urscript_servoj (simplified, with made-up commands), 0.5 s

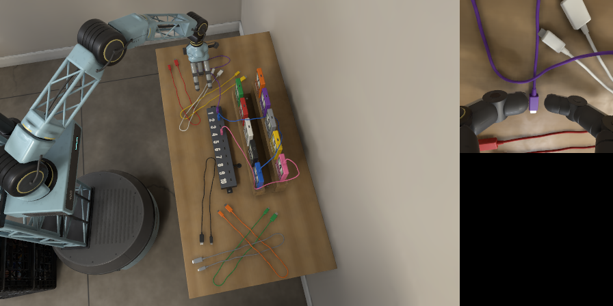R joints -49 65 -4 62 1 58 126, 637 601 20, -4 -11 -99, 18 -98 10, 18, tips 0 -22 157, 30 124 157, 0 20 160, -30 124 157. Torso joints 514. Base. Camera 737 -374 1420, 2 35 -94, 100 -6 0
servoj([-0.8583, 1.1416, -0.0739, 1.0906, 0.0250, 1.0145, 2.1994])
rq_move(225)
set_thumb([0.000, -0.022, 0.157])
set_index([0.030, 0.124, 0.157])
set_middle([0.000, 0.020, 0.160])
set_ring([-0.030, 0.124, 0.157])
set_torso([0.514])
set_base([0.000, 0.000, 0.0000])

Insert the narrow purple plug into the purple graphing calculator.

servoj([-0.8530, 1.1795, -0.0755, 1.0530, 0.0266, 1.0150, 2.1952])
rq_move(224)
set_thumb([0.000, -0.022, 0.158])
set_index([0.030, 0.124, 0.158])
set_middle([0.000, 0.019, 0.160])
set_ring([-0.030, 0.125, 0.157])
set_base([0.000, 0.000, -0.0003])
